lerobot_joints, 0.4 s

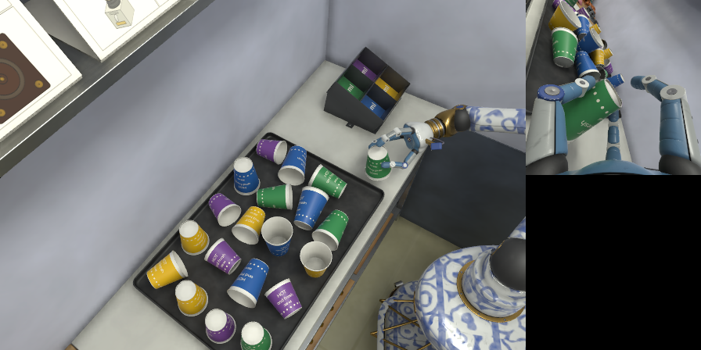R joints 127 69 66 108 27 60 -59, 349 -312 168, 86 51 -8, 48 -73 49, 60, tips 0 -38 147, 32 19 146, -33 20 147. Torso joints 461. Base. Camera 483 418 1111, 15 -54 -83, -98 -17 -7
{"j1.pos": 127.4, "j2.pos": 68.5, "j3.pos": 66.5, "j4.pos": 108.2, "j5.pos": 27.0, "j6.pos": 59.7, "j7.pos": -58.9, "grip.pos": 42, "thumb_x.pos": 0.0, "thumb_y.pos": -37.9, "thumb_z.pos": 146.9, "index_x.pos": 32.0, "index_y.pos": 18.6, "index_z.pos": 146.4, "middle_x.pos": -33.4, "middle_y.pos": 19.6, "middle_z.pos": 146.9, "t1.pos": 460.8, "forward.pos": 0.0, "left.pos": 0.0, "turn_left.pos": 0.0}

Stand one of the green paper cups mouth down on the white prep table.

{"j1.pos": 127.5, "j2.pos": 68.5, "j3.pos": 66.5, "j4.pos": 108.2, "j5.pos": 27.0, "j6.pos": 59.7, "j7.pos": -58.9, "grip.pos": 41, "thumb_x.pos": 0.0, "thumb_y.pos": -35.9, "thumb_z.pos": 146.2, "index_x.pos": 31.4, "index_y.pos": 18.2, "index_z.pos": 146.0, "middle_x.pos": -31.8, "middle_y.pos": 17.9, "middle_z.pos": 146.3, "t1.pos": 460.8, "forward.pos": 28.1, "left.pos": -48.5, "turn_left.pos": 0.0}
